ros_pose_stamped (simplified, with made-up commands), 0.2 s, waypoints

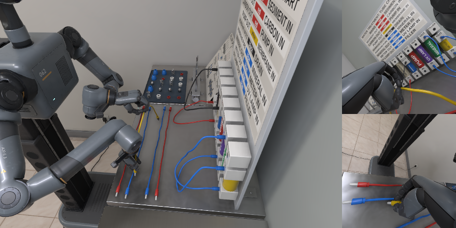R 433 -179 38, 32 -9 -94, -73 61 -31, 5, tips 16 36 123, 24 57 125, 6 57 125, -13 51 121. L 467 -9 207, 54 16 -82, -80 -20 -57, 0, tips 17 -36 108, 24 -49 109, 6 -45 64, -14 -43 56. Base. Camera 664 -667 791, -10 74 -67, 99 11 -3
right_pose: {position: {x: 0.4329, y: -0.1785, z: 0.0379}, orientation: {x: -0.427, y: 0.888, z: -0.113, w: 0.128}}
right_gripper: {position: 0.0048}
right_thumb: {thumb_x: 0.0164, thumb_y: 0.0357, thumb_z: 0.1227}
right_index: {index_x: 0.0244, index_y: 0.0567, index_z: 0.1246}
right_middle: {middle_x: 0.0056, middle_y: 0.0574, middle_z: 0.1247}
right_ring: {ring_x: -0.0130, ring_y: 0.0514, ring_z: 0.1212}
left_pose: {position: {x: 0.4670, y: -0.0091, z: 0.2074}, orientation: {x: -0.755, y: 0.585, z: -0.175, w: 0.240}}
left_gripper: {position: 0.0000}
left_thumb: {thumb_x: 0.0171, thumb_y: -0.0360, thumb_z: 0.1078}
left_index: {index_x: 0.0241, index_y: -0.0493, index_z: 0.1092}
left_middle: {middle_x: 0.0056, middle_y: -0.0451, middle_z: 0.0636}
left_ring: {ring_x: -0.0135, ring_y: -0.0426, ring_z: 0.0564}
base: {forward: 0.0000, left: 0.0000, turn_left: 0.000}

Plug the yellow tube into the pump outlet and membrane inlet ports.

right_pose: {position: {x: 0.4330, y: -0.1786, z: 0.0378}, orientation: {x: -0.428, y: 0.888, z: -0.113, w: 0.128}}
right_gripper: {position: 0.0000}
right_thumb: {thumb_x: 0.0184, thumb_y: 0.0477, thumb_z: 0.1187}
right_index: {index_x: 0.0234, index_y: 0.0487, index_z: 0.1216}
right_middle: {middle_x: 0.0056, middle_y: 0.0514, middle_z: 0.1227}
right_ring: {ring_x: -0.0131, ring_y: 0.0512, ring_z: 0.1212}
left_gripper: {position: 0.0003}
left_thumb: {thumb_x: 0.0193, thumb_y: -0.0492, thumb_z: 0.1014}
left_index: {index_x: 0.0232, index_y: -0.0378, index_z: 0.1005}
left_middle: {middle_x: 0.0056, middle_y: -0.0452, middle_z: 0.0636}
left_ring: {ring_x: -0.0134, ring_y: -0.0423, ring_z: 0.0566}
